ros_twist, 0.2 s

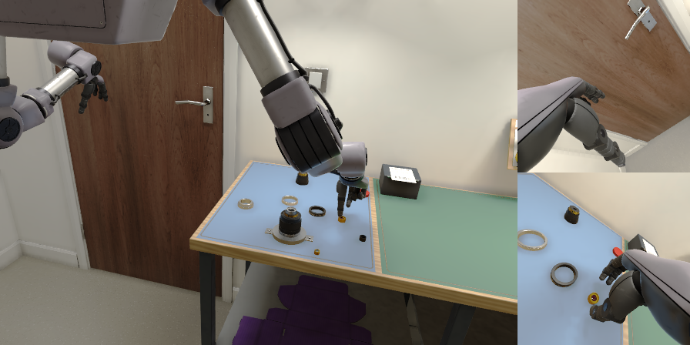R 359 -505 47, 0 0 -100, 99 -17 0, 50, tips 15 14 124, 23 79 125, 5 79 125, -11 40 66, -27 38 60. L 419 353 252, 17 30 -94, -98 -2 -18, 96, tips 15 12 123, 26 -105 124, 5 -106 125, -16 -106 122, -40 -102 103. Base. Camera -592 -474 544, 89 21 -40, 25 -97 5

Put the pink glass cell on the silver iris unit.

right_twist: {linear: {x: 0.002, y: -0.001, z: -0.013}, angular: {x: 0.00, y: 0.00, z: 0.00}}
right_gripper: {position: 0.050}
right_thumb: {thumb_x: 0.000, thumb_y: 0.000, thumb_z: 0.000}
right_index: {index_x: 0.000, index_y: 0.000, index_z: 0.000}
right_middle: {middle_x: 0.000, middle_y: 0.000, middle_z: 0.000}
right_ring: {ring_x: 0.000, ring_y: 0.000, ring_z: 0.000}
right_little: {little_x: 0.000, little_y: 0.000, little_z: 0.000}
left_twist: {linear: {x: 0.000, y: 0.000, z: 0.000}, angular: {x: 0.00, y: 0.00, z: 0.00}}
left_gripper: {position: 0.096}
left_thumb: {thumb_x: 0.000, thumb_y: 0.000, thumb_z: 0.000}
left_index: {index_x: 0.000, index_y: 0.000, index_z: 0.000}
left_middle: {middle_x: 0.000, middle_y: 0.000, middle_z: 0.000}
left_ring: {ring_x: 0.000, ring_y: 0.000, ring_z: 0.000}
left_little: {little_x: 0.000, little_y: 0.000, little_z: 0.000}
cmd_vel: {linear: {x: 0.000, y: 0.000}, angular: {z: 0.00}}
